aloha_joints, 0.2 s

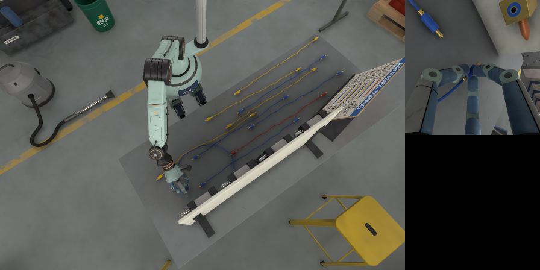R joints 38 42 90 -86 -30 124, 597 -348 899, 74 -2 -67, 31 -88 36, 10, tips 0 -14 145, 9 5 144, -13 8 146. Torso joints 243. Base. Camera 844 -285 2083, -35 13 -93, 54 84 -8
[0.662, 0.725, 1.573, -1.497, -0.528, 2.157, 0.07, 0.000, -0.014, 0.145, 0.009, 0.005, 0.144, -0.013, 0.008, 0.146, 0.243, 0.000, 0.000, 0.000]

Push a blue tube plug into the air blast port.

[0.647, 0.790, 1.527, -1.355, -0.555, 2.032, 0.00, 0.000, -0.011, 0.144, 0.007, 0.005, 0.144, -0.009, 0.005, 0.144, 0.243, 0.000, 0.000, 0.000]
